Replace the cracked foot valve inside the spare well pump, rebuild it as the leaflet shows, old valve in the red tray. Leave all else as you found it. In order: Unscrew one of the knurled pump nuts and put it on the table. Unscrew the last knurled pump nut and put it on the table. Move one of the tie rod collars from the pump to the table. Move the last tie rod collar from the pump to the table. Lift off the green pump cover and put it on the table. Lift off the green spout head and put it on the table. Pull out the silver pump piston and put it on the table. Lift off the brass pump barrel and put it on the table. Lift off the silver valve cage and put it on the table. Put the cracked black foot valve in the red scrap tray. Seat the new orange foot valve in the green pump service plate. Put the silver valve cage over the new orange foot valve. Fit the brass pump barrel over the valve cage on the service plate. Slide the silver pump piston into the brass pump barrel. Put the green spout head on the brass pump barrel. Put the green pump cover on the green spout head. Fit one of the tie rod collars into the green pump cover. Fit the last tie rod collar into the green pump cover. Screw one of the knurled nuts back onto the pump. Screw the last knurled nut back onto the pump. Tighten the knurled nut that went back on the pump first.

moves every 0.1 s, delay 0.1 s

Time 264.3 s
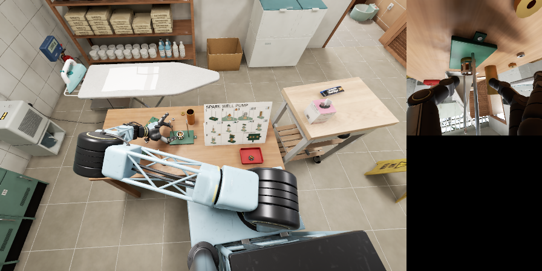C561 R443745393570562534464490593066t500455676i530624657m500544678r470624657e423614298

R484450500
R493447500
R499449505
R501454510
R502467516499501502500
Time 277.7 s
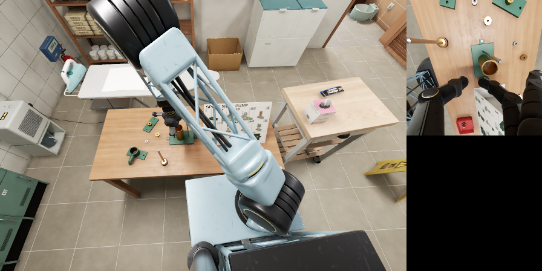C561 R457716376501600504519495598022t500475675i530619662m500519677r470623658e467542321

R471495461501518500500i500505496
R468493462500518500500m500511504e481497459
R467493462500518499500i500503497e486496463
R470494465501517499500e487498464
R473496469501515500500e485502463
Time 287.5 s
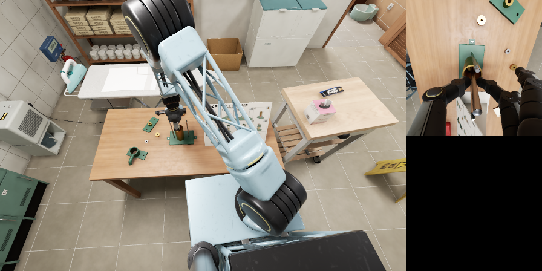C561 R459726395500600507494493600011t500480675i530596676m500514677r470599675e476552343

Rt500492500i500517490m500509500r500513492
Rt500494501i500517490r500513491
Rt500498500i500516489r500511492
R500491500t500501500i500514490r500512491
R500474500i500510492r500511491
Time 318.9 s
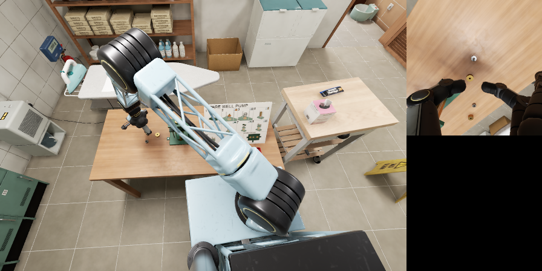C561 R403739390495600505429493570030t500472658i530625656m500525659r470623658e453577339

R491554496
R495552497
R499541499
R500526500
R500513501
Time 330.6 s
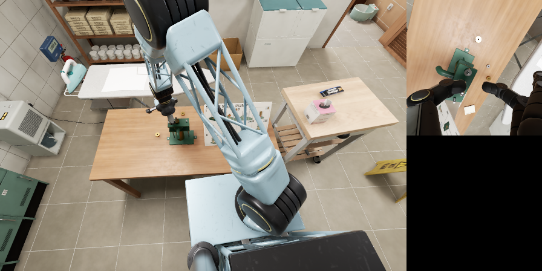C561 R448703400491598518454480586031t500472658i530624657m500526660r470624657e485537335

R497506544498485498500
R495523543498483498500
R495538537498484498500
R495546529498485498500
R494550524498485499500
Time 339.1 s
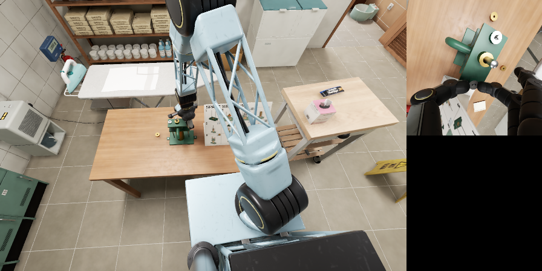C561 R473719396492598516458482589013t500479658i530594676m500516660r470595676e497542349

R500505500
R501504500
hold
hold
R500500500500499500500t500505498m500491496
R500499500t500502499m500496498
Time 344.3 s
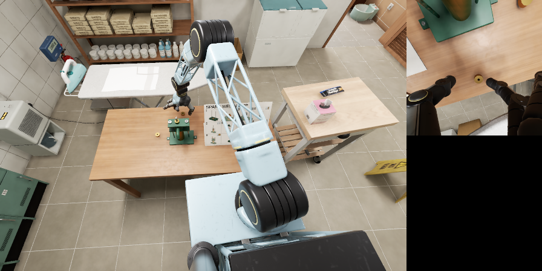C561 R462749440494600502404494527063t500449676i530625657m500535678r470622660e506587381

R494520520500489499500t500511500
R496518516500491499500t500512500
R497514510500494500500t500512500
R498510506t500502500i500499501m500495499r500502498
R499507502500499500500t500501500i500501500m500499500r500503497
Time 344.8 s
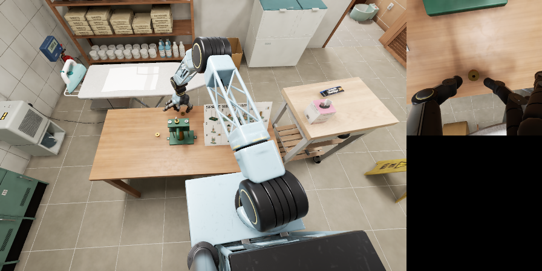C561 R460758447496600500401496513044t500463676i530624657m500531678r470622660e506601385

R500504501t500503500
R500502500t500504499i500499500m500498499r500503497
Rt500501500i500499501m500501500
R500500500t500502500
Rt500502500i500504496r500505496
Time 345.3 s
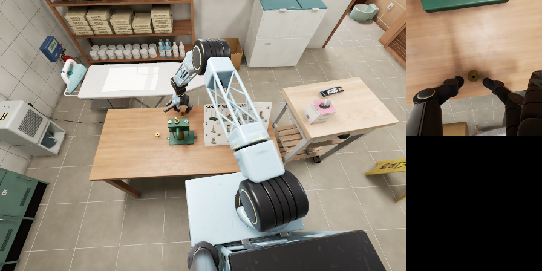C561 R460759447496600500401496513042t500465676i530623659m500530678r470620661e506602385

Ri500502498
Rm500501500
Ri500503497r500501499
Ri500503497
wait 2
R501508500
R501515501
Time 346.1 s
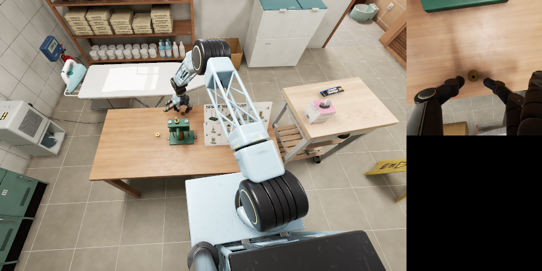C561 R460759447496600500401496513041t500466676i530622659m500531678r470625657e506603385

R501518501
R500512501t500502500i500502498m500498500
R500508499t500505500m500495500
R500504500t500508500m500492500
Ri500503497m500495500
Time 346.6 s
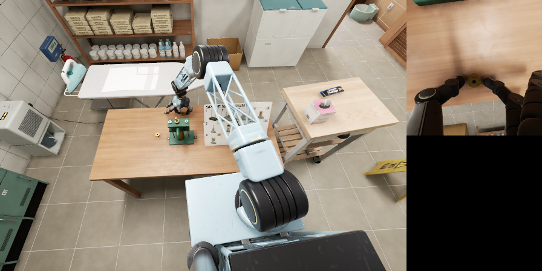C561 R460766447496600500401496513036t500469676i530621660m500528678r470625657e505608386

R500500500t500505500m500495500
Rt500505500m500495500
Rt500503499i500503497m500494498r500499501
Rt500507497i500499500m500488495r500495505
Rt500511496i500496504m500483493r500493506
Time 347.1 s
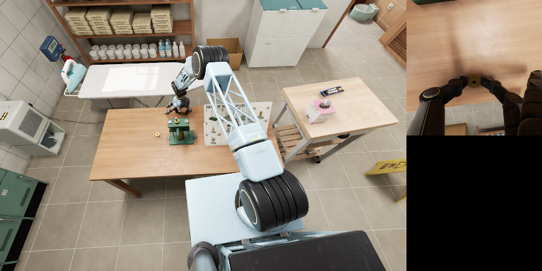C561 R460766447496600500401496513025t500474676i530619662m500523678r470624658e505608386

Ri500494505r500491507
Rt500512496i500494504m500484494r500491507
Ri500494504r500494504
Ri500495504r500497502
Ri500493504
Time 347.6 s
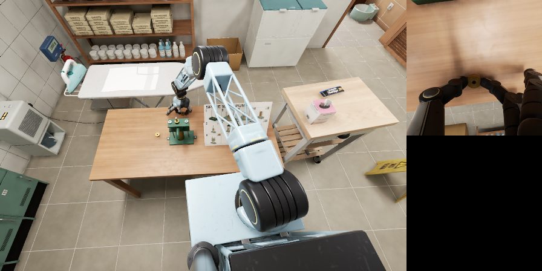C561 R460766447496600500401496513024t500475676i530610669m500522677r470606671e505608386

R500497500
R500483499
R501465498i500495503r500502498
R502451493i500494503
R504447486500501500500
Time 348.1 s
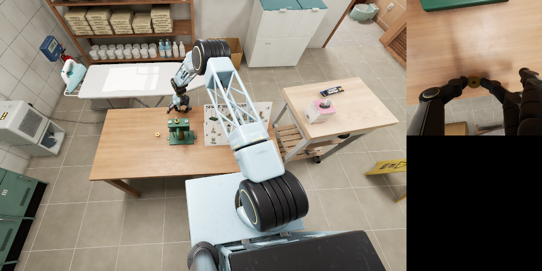C561 R460754446495600501401495513024t500475676i530601674m500522677r470603673e507597384

R506448479500506500500
R508451472500512500500i500497501
R509455465499516500500
R510459460499518500500i500497501
R512463458499518499500
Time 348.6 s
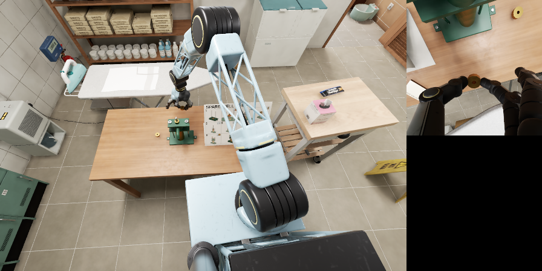C561 R464730431495600502406495533024t500475675i530595676m500522677r470602674e507568373

R512464456499517499500
R511465456499517500500
R511465456499517500500
R512465456499517499500
R511466457499517499500
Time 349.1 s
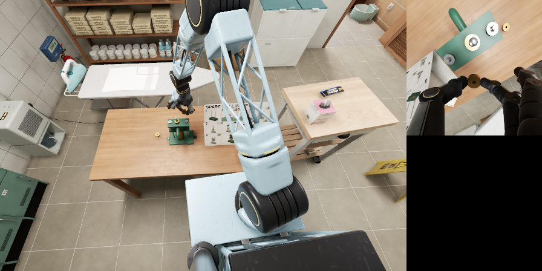C561 R470712409496600504420495560024t500475675i530594676m500522677r470602674e506544355

R510475463499515500500
R508486472499512500500
R505500485
R501510493
R500512497
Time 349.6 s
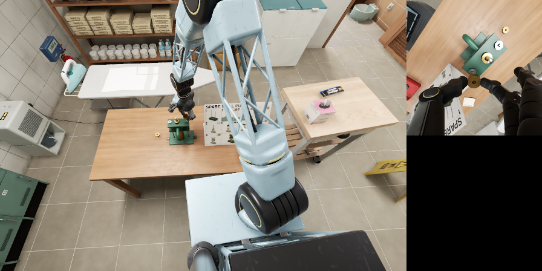C561 R473707397497600504432495573024t500475675i530594676m500522677r470602674e505536347

R501507498499500500500
R501502499
hold
hold
hold
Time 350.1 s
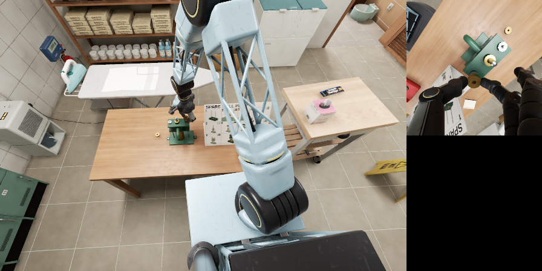C561 R474709396497600503432496573024t500475675i530594676m500522677r470602674e505537348

hold
R500501500
R500503500
R500505500
R500506500
R500506500
R500505500
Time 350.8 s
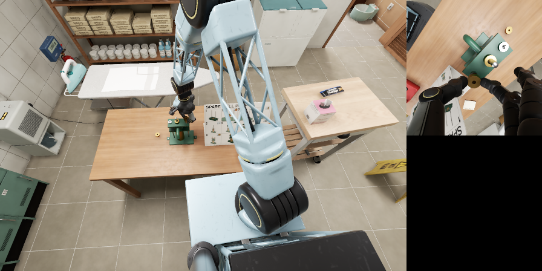C561 R473711396497600503432496573024t500475675i530594676m500522677r470602674e504539349

R500505500
R500504500
hold
R500502500
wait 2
R500501500499500499500
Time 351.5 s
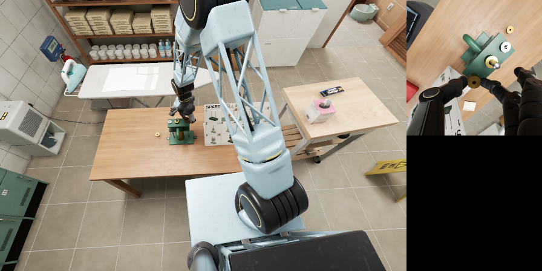C561 R474713396497600503431496573024t500475675i530594676m500522677r470602674e503540350

R500500500498501497500e491503498
R500500500497511497500
R500500500498527499500
R500500499499538500500
R500499499500542500500
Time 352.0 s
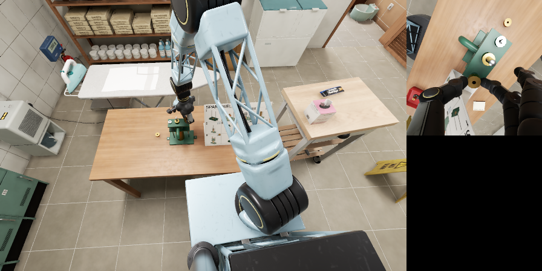C561 R473712396500600500458500591024t500475675i530594676m500522677r470602674e498541348

R500499500500543500500
R500499500500543500500m500485495r500506497
R500500500500542500500t500505498m500493498r500503498
R500500500500542500500t500500499m500500501r500499500
R500499500500518500500t500499500m500501500r500496503
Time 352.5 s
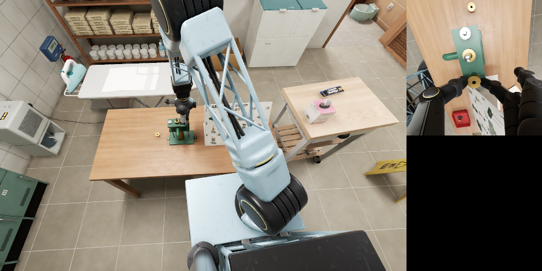C561 R474713396500600500533500594026t500474675i530594676m500523678r470604673e489541343

R500500500500481500500r500499501
R500500500500454500500t500499500m500500499
R501500500500445500500t500498500i500504498m500501500r500503498e519498511
R500499500500444500500t500497500i500506497m500503500r500503498
R500500500500445499500i500513493m500502500r500506496
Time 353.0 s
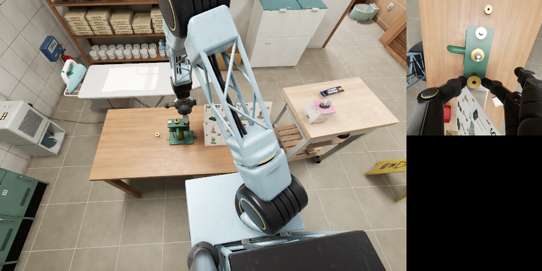C561 R474712396500600500458500591032t500471676i530599674m500526678r470602674e496541346

R501500500500446499500t500504499i500525484m500494498r500521484
R501500500500446500500t500509498i500516491m500486496r500517488
R500500500500473500500t500501501i500516488m500500501r500517486
R500500500500515500500t500500501m500499500
R500500499500545500500t500504499i500501499m500492498r500503497
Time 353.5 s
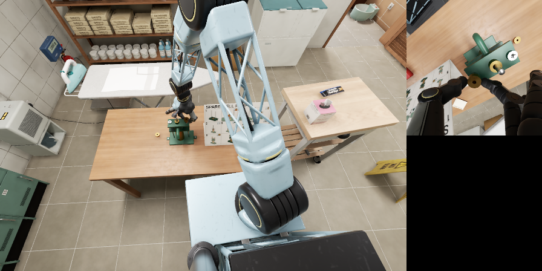C561 R473712396500600500423500563029t500473676i530622659m500525678r470622660e501540350

R499500499500555501500t500509497i500493506m500485495r500492506
R501500500500556501500t500510497m500485495r500492506
R501500500500555500500t500510497i500493505m500484495r500493505
R501499500500554500500t500505499i500499500m500493498r500501499
R501499500500554500500t500499500i500505496m500501500r500506496
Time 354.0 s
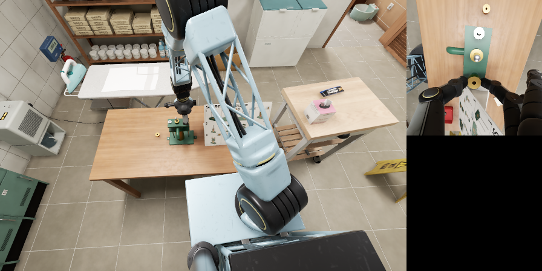C561 R474713396500600500510500599025t500475675i530614665m500523677r470615664e490541344

R501499500500527500500
R500500500500485500500t500499500m500501500
R500500500500455500500t500499500
R501500500500445500500t500498500m500501500
R501500500500444500500t500497500m500502500
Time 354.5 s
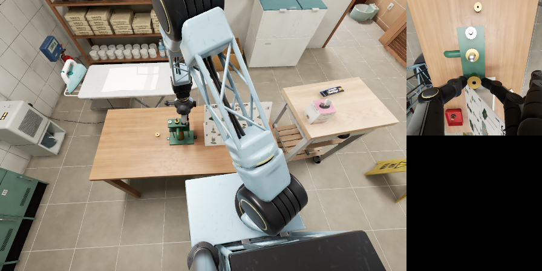C561 R473713396500600500486500599030t500472676i530621661m500525678r470621660e493541345

R500500500500445500500t500499500i500504496r500503497
R500500500500446500500t500504499i500503497m500494499r500502498
R500500500500446500500t500510497i500497502m500487496r500495504
R500500500500459500500t500501500i500502498m500500501r500502498
R500500500500481500500t500501500i500502498m500498500r500502498
